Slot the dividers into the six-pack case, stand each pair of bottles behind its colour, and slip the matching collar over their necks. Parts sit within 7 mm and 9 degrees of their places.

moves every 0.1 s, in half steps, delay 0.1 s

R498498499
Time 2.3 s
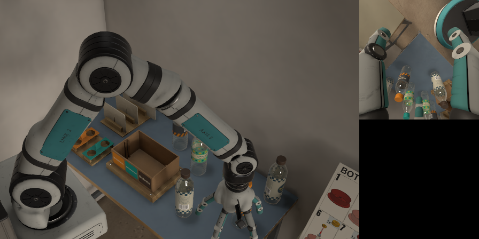C542 R541755433500600500438500578158t500410647i585472647m553573647r447573647l415472647e468622424

B504502500
B513505500
B525510500
B535514500
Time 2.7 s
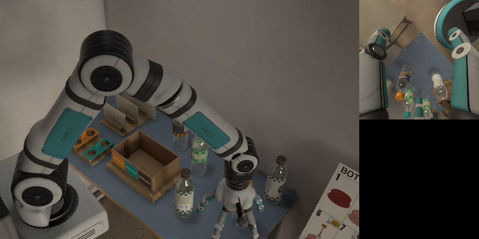C542 R544754437500600500438500578158t500410647i585472647m553573647r447573647l415472647e471621429

B541516500
B540516500
B534514500
B524510500
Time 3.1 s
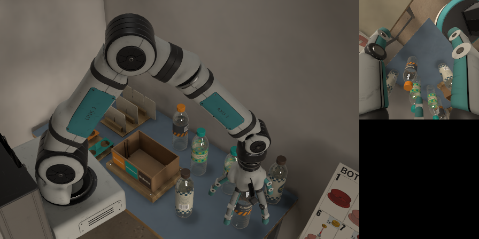C542 R553755454500600500438500578158t500410647i585472647m553573647r447573647l415472647e480621445

B512505500
hold
hold
hold
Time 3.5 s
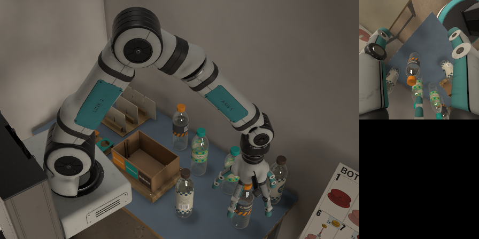C542 R554754456500600500438500578158t500410647i585472647m553573647r447573647l415472647e481621447

hold
hold
hold
hold
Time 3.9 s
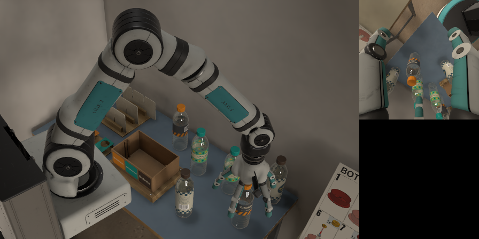C542 R555755456500600500438500578158t500410647i585472647m553573647r447573647l415472647e481622448

R493480506t500501500i499500500m499499500r501499500l501500500
R488464517500502500500t500504500i496501500m497496500r503496500l504501500
R472462544500506500500t500508500i493503500m496494500r504494500l507503500
R457472570500510500500t500510500i491503500m495492500r505492500l509503500
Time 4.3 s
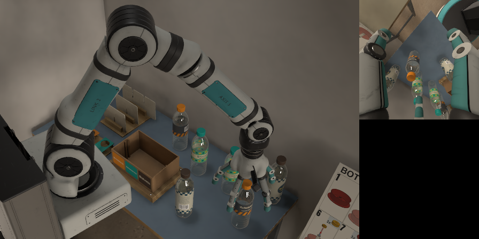C542 R552749461500600500439500579154t500414647i581473647m550569647r450569647l419473647e476619449

R451486586500516500500t500510500i490503500m494492500r506492500l510503500
R445500589500520500500t500508500i490503500m494491500r506491500l510503500
R446508591502522500500t500506500i490503500m494492500r506492500l510503500
R446512591502522500500t500505500i490504500m494491500r506491500l510504500
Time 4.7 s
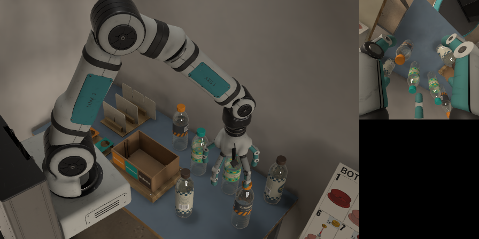C542 R541748480500600499451501587130t500426647i569477647m543559647r457559647l431477647e470617455

R445514589502524501500t500506500i490504500m493491500r507491500l510503500
R445514589502524501500t500507500i490504500m493491500r507491500l510503500
R448512591502522501500t500508500i489503500m493491500r507491500l511503500
R448514591500522500500t500508500i489503500m493491500r507491500l511504500
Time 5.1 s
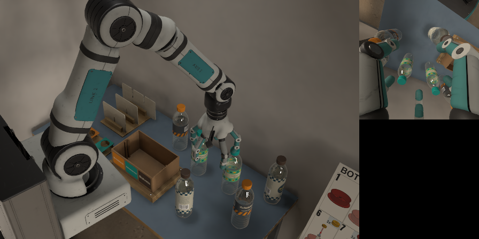C542 R530752500500600499467500594108t500434647i558482647m535548647r465548647l442481647e468617462

R446514591502524500500t500508500i489503500m493491500r507491500l511504500
R446514591502524501500t500508500i489504500m493491500r507491500l511504500
R447512589502524501500t500508500i489504500m493490500r507490500l511504500
R447512589502522500500t500509500i488504500m493490500r507490500l511504500
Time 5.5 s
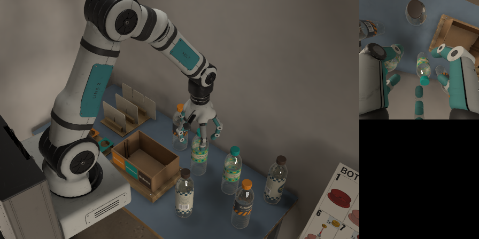C542 R518755520500600499484501599084t500443647i545486647m527538647r473538647l455486647e467620471

R447512589502522500500t500510500i488504500m493490500r507490500l511504500
R445514589502524501500t500511500i489503500m496494500r504494500l511503500
R447514589502524501500t500511500i494502500m496495500r504495500l506502500
R447514589502524501500t500511499i496501499m497496499r503496499l505501499
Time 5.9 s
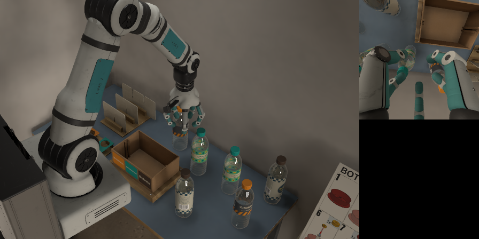C542 R507758540500600499501501600061t500456647i533489647m521529647r479529647l467489647e465624482

R447512589502522501500t500511499
R448512591502522500500t500504499i492502498m496494498r504494498l508502498
R448512591502524500500t500513495i479507491m487482491r513482491l521507491
R447514589500524502500t500501500i500500501m500500501r500500501l500500501
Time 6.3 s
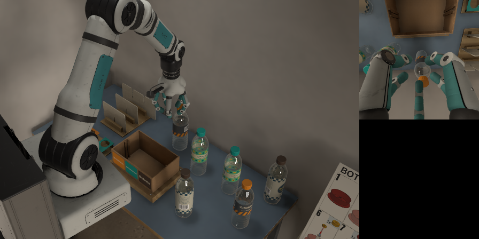C542 R496761561500600499519500598042t500466645i525492645m516522645r484522645l475492645e462630493

R447512589502522501500t500501500i501500500m500500501r500500501l499500500
R447512589502522500500t500497503i512496504m507509504r493509504l489496504
R447512589502524500500
R447514589502524500500m503504501r497504501
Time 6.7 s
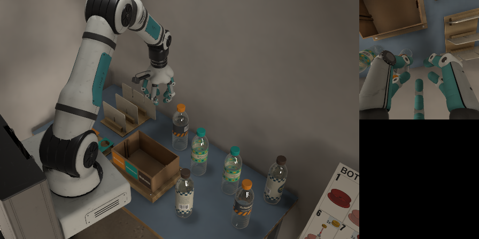C542 R484765581500600499536501593045t500467646i529491646m517524646r483524646l472491646e458639505

R447512589502522500500
R445512589502522501500
R447516589502524501500
R449522586502524500500
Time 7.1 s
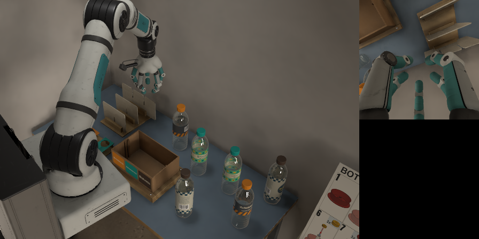C542 R473768601500600499552500586048t500468647i531490646m519526646r481526646l470490646e454651516

R450532584502522500500
R453544579502520500500
R464560562502516501500
R474570545502512501500
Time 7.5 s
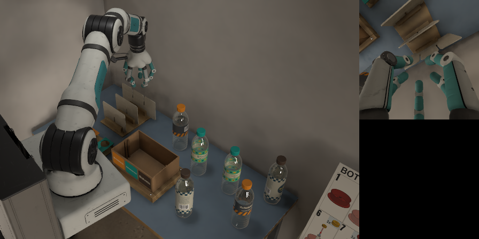C542 R463778618500600499564500577048t500468647i531490646m519526646r481526646l470490646e450672526

R485562524
R492546508502502500500
R498522499
R501506496
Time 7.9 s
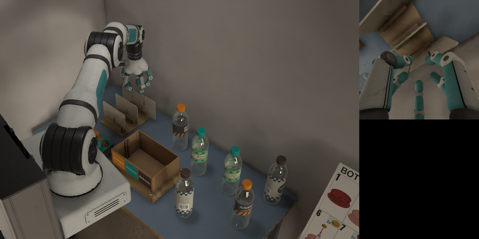C542 R461789621500600499566500575048t500468647i531490646m519526646r481526646l470490646e449683529

hold
hold
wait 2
R499496496
R499494494
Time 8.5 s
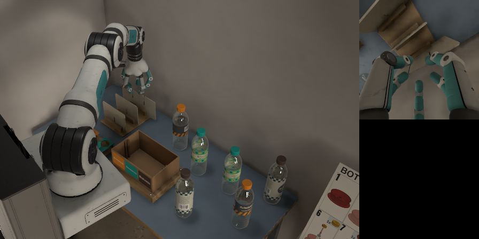C542 R461789621500600500566500575048t500468647i531490646m519526646r481526646l470490646e449683529

hold
hold
hold
R501512498t500504500i498501500m498498500r502498500l502501500
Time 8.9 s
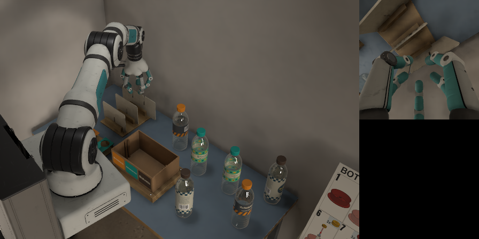C542 R461788621500600500566500575048t500468647i531490646m519526646r481526646l470490646e449682529

R503524497t500507500i495502500m496495500r504495500l505502500
R503532497t500510500i491503500m494492500r506492500l508503500
R501532498t500511500i489503500m493491500r507491500l511504500
R501528496t500511500i489503500m493490500r507490500l511504500
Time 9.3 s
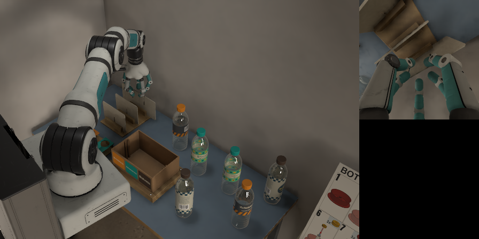C542 R462795621500600500566500575030t500477647i524492647m514519647r486519647l477492647e449688530

R499518496t500509500i489504500m493491500r507491500l511504500
R499508496i495502500m497495500r503495500l505502500
Rt500504500i495502500m497496500r503496500l505502500
Rt500503498i497501498m498496497r502496497l503501498
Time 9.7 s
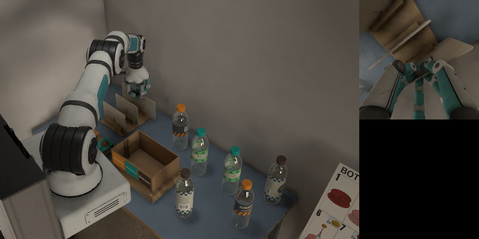C542 R462798621500600500566500575013t500486647i515495647m509512647r491512647l485495647e449690530

Rt500507496i489504494m493490493r507490493l511504494
Rt500501500i497502499m499498499r501498499l503501499
Ri498502500l502502500
Ri498502501
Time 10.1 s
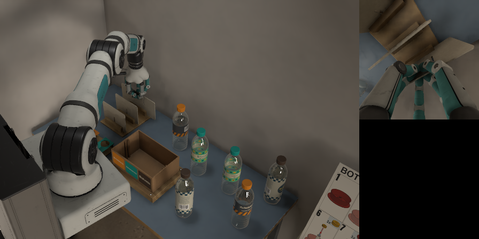C542 R462798621500600500566500575010t500488646i513495647m508511647r492511647l487495647e449690530

Ri497503500m499498500r501498500l502503500
hold
Ri497503499m499497499r501497499l503503499
R500496498
R500486498i497503498m498496498r501496498l503503498
R499470496
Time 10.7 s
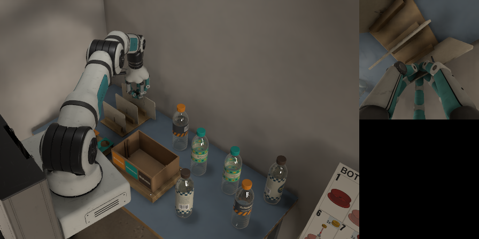C542 R462798621500600500566500575010t500488647i512495648m508511648r492511648l487495648e449689530

R501446496r502496498
R501428494i496504498m498495498r502495498l504504498
R503412479i496504497
R504404458m498495497l504504497
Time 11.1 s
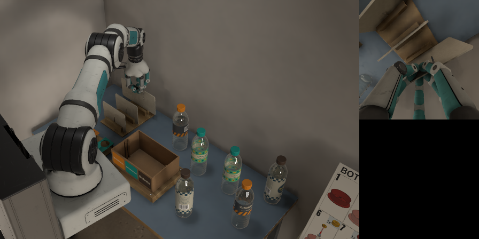C542 R462786621500600500566500575009t500488647i512495648m507511648r492511648l488495648e449676528

R509412434r502495497
R512432413i496504497m498495497
R514454398i496505497r502495497
R515470391l504505497
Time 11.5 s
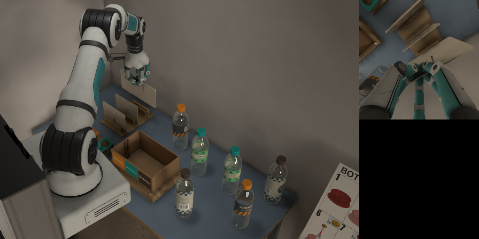C542 R464770606500600501566499575009t500488647i512495647m507511647r493511647l488495647e450651517

R514484388i496505497m498494497r502494497l505505497
R514490388
R516492387i495505497
R516490387i495505496r502494496l505505496
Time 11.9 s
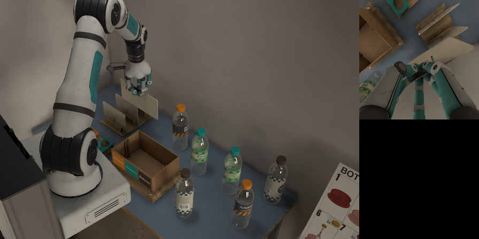C542 R467767582500600501566499575009t500488647i512495647m507511647r493511647l488495647e451636504

R516492387i495506496m498494496
R516492387l505506496
R516494387
R514496390r503493497
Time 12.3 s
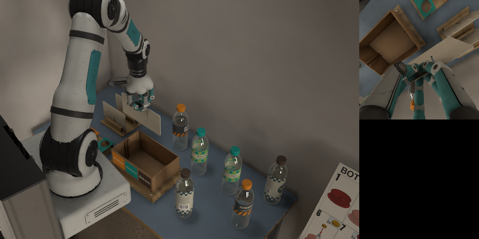C542 R471765558500600501566499575009t500488647i512496647m507511646r493511646l488496646e452625491

R515504391m497493497
R513510402
R509520428l506506497
R506524455
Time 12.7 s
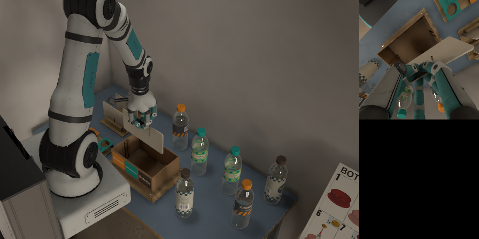C542 R473767537500600501566500575009t500488647i512496647m507510647r493510647l488496647e453620482

R503518479i494507496
hold
Rm497492496r503492496
Rl506507496
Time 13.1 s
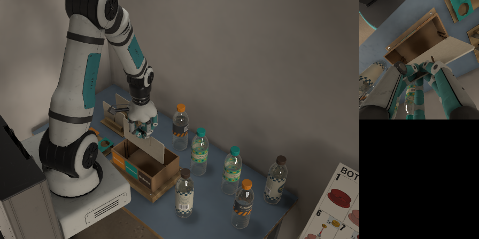C542 R474770533500600500566500575009t500488647i512496647m507510647r493510647l488496647e454621483

R500498498
R502508500500500498500
R502518501499500496500l506507495
R502524500r503492495
R501526498
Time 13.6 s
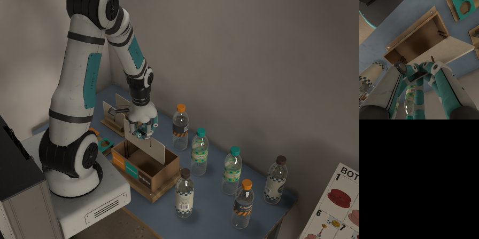C542 R474773534502600499566499575008t500488647i512496647m507510647r493510647l488496647e454623486

R501528496
R501532496i493508496
R500542498m496491495
R500552498r503491496
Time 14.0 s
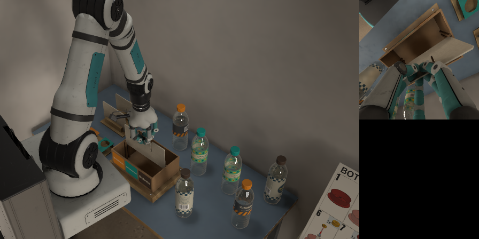C542 R475780533502600499566499575008t500488647i512496647m507510647r493510647l488496647e457627492

R500556498l506508496
R499554496
R499550496r503491495
R500546498
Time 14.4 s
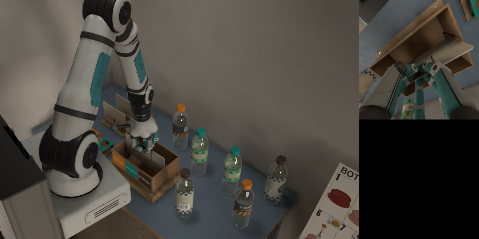C542 R475792533502600499566500575008t500488647i512496647m507510647r493510647l488496647e460635501

R500534498l507508495
R499522496i493508495
hold
hold
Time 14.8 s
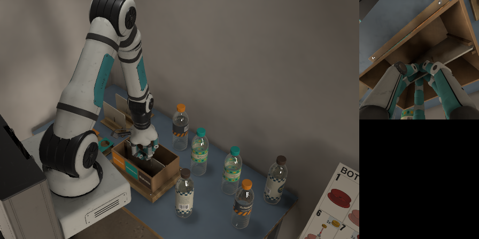C542 R475799534502600499566499575008t500488647i511496647m507510647r493510647l488496647e462639504

R501500498m496490495
Rr504490495
Rt500498500i495508495m497491495r503491495l506508495
R499498496t500495500i499507495m500495495r500495495l502507496
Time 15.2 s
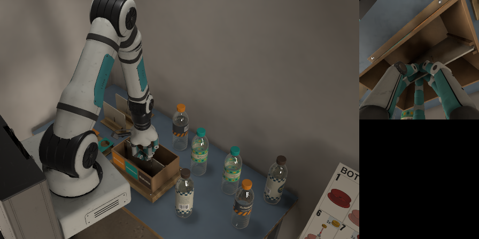C542 R475799534502600499566499575008t500488647i511496647m507510647r493510647l488496647e462639504

Rt500491500i504505495m503499495r497499495l497505496
Rt500489500i508504496m506503495r494503495l492504496
Rt500490500i512502497m508506496r492506496l488502497
Ri513500500m509506499r491506499l487500500
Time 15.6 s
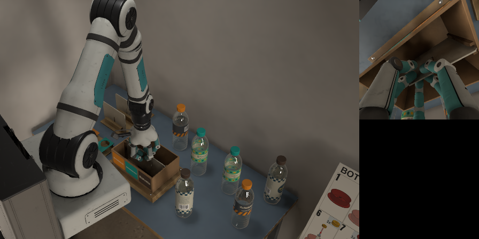C542 R475799533502600499566499575023t500477646i517498642m511514642r489514642l483498642e462639504

Ri512499501m507506500r493506500l488498501
Ri509499502m504505503r497505503l491498502
R500494498t500495500i506494504m503507504r498507504l494494503
R500486498t500494500i504493504m502507504r498507504l496494503
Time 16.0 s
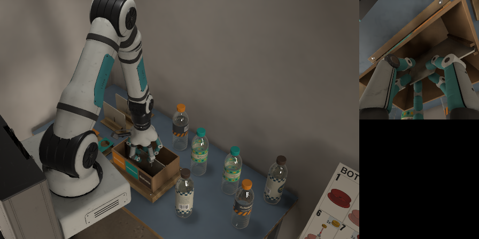C542 R475799533502600499566499575038t500473647i529496644m518521644r482521644l471495644e462639504

R500474498m501505502
R498456500i500497501
R491444514
R474444545
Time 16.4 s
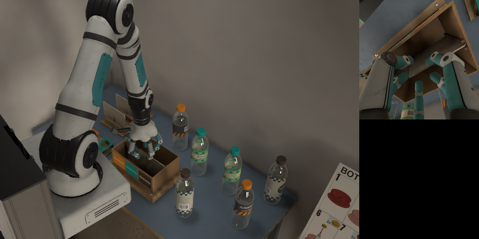C542 R474790535502600500566499575048t500468647i531490647m519526646r481526646l469490646e459633499

R458458574
R450476590
R449492595
R447502597500500502500
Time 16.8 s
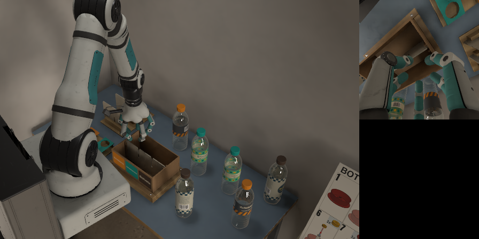C542 R464785553502600499566499575048t500468647i530490647m519526646r481526646l469490646e451634503

R447506595
R447506595
R448506593503500503500
R450506590
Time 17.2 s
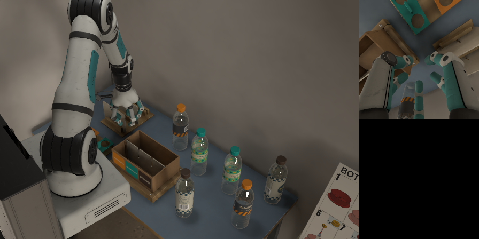C542 R453787575501600499566500575048t500468647i530490647m519526646r481526646l469490646e445644512

R456506581
R466504562
R476502539
R489498515
